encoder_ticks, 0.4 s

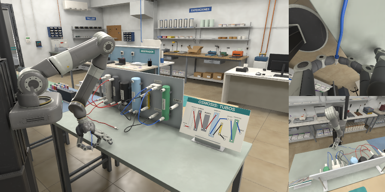R joints -9 61 21 147 -144 53 148, 296 77 -8, 20 -21 -96, 97 -7 21, 8, tips 0 -17 157, 30 114 165, 0 13 158, -30 114 165. Torso joints 928. Base. Camera 224 -1013 670, 34 89 -31, 93 -36 -1
1942,2740,2286,3716,407,2656,3732,8,0,-17,157,30,114,165,0,13,158,-30,114,165,928,0,0,2048

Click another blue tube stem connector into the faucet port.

1939,2706,2281,3709,474,2605,3674,0,0,-8,152,30,104,171,0,-2,151,-30,102,172,928,0,0,2048
